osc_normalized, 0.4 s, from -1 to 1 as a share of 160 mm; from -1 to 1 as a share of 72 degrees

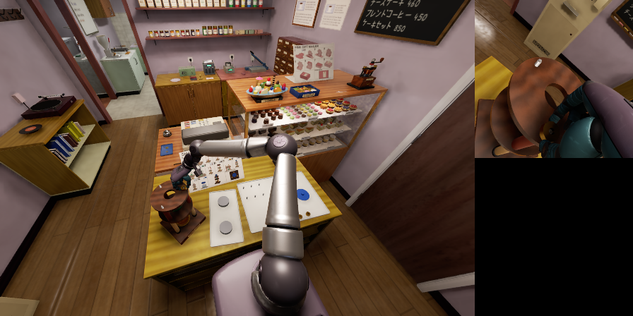R 542 245 325, 0 0 -100, -6 100 0, 13, tips 15 27 124, 15 66 126, 6 44 74, -10 40 66, -22 39 59. Base. Camera 23 130 978, 68 -22 -70, -30 -95 0

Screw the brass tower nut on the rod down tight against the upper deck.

[-0.009, -0.002, -0.010, 0.003, 0.002, -0.530, 1.00, 0.004, 0.038, -0.007, 0.007, -0.023, -0.009, 0.001, 0.002, -0.021, 0.000, -0.005, -0.027, 0.009, 0.006, -0.027, 0.000, 0.000, 0.000]
